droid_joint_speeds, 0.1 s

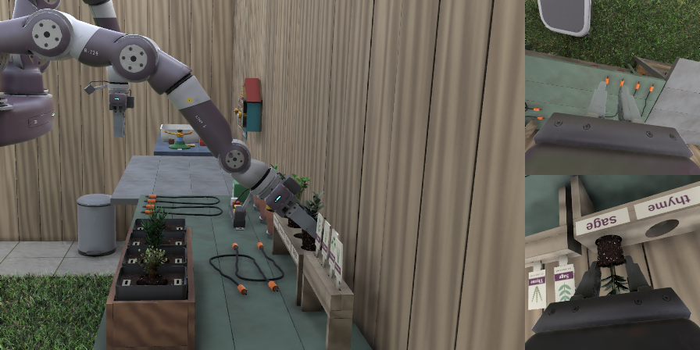R joints 5 77 14 50 0 -11 1, 740 -251 160, 76 -7 -64, 10 100 0, 44. L joints 51 16 36 103 0 25 -51, 273 452 263, 0 0 -100, 0 100 0, 24. Torso joints 871. Base. Camera 454 -1405 495, 15 97 -19, 99 -14 4

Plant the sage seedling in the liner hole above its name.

[-0.01, -0.28, 0.07, 0.20, 0.05, 0.01, -0.04, 0.54, 0.01, 0.00, 0.00, 0.00, 0.00, 0.00, -0.01, 0.75, 0.001, 0.000, 0.000, 0.00]
